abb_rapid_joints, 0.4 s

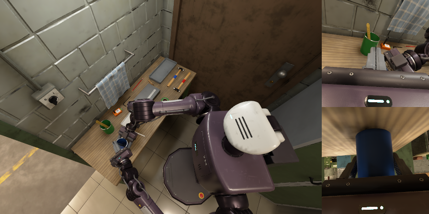R joints 102 -10 147 94 80 -28 -57, 540 -136 50, 45 70 -56, -84 54 0, 72. L joints 33 24 -53 96 -20 -9 58, 560 -127 152, 49 -85 -20, -80 -53 28, 0. Torso joints 705. Base. Camera 331 121 998, -5 -50 -87, -100 6 3
T_ROB_R: MoveAbsJ [101.6,-10.3,146.9,93.6,79.6,-27.7,-56.9], vmax, fine, tool0;
T_ROB_R: g_MoveTo 71.8;
T_ROB_L: MoveAbsJ [33.3,23.5,-52.8,95.9,-19.9,-9.0,57.8], vmax, fine, tool0;
T_ROB_L: g_MoveTo 0.0;
Set_torso [705.4];
Set_base [0.0,0.0,0.0];

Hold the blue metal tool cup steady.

T_ROB_R: MoveAbsJ [101.6,-10.4,146.9,93.6,79.6,-27.7,-57.0], vmax, fine, tool0;
T_ROB_R: g_MoveTo 68.0;
T_ROB_L: MoveAbsJ [31.9,23.1,-54.0,94.1,-18.1,-7.4,55.7], vmax, fine, tool0;
Set_base [-0.1,-0.2,0.0];
